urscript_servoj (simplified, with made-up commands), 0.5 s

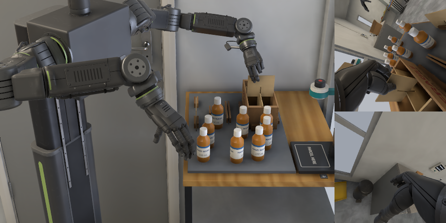R joints 118 58 -110 117 -107 68 -117, 523 -215 378, 0 0 -100, 100 0 0, 81, tips 13 -10 103, 18 89 104, 3 90 105, -11 90 102, -24 88 86. L joints -41 64 40 75 118 -67 -109, 344 596 167, 34 11 -93, -52 85 -9, 0, tips 12 -34 104, 20 -45 105, 5 -45 105, -8 -36 47, -18 -35 43. Torso joints 822. Base. Camera 1107 -1042 1044, -51 70 -49, 82 57 -3
right: servoj([2.0618, 1.0066, -1.9179, 2.0382, -1.8751, 1.1890, -2.0346])
right: rq_move(0)
right: set_thumb([0.013, -0.010, 0.103])
right: set_index([0.018, 0.089, 0.104])
right: set_middle([0.003, 0.090, 0.105])
right: set_ring([-0.011, 0.090, 0.102])
right: set_little([-0.024, 0.088, 0.086])
left: servoj([-0.7199, 1.1211, 0.7044, 1.3072, 2.0668, -1.1769, -1.8984])
left: rq_move(255)
left: set_thumb([0.012, -0.034, 0.104])
left: set_index([0.020, -0.045, 0.105])
left: set_middle([0.005, -0.045, 0.105])
left: set_ring([-0.008, -0.036, 0.047])
left: set_little([-0.018, -0.035, 0.043])
set_torso([0.822])
set_base([0.000, 0.000, 0.0000])

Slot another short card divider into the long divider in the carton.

right: servoj([2.0603, 1.0019, -1.9180, 2.0329, -1.8742, 1.1881, -2.0352])
left: servoj([-0.5298, 1.0920, 0.4345, 1.1556, 2.1071, -1.1080, -2.0430])
left: set_thumb([0.015, -0.051, 0.097])
left: set_index([0.018, -0.036, 0.102])
left: set_middle([0.004, -0.037, 0.101])
left: set_ring([-0.008, -0.035, 0.048])
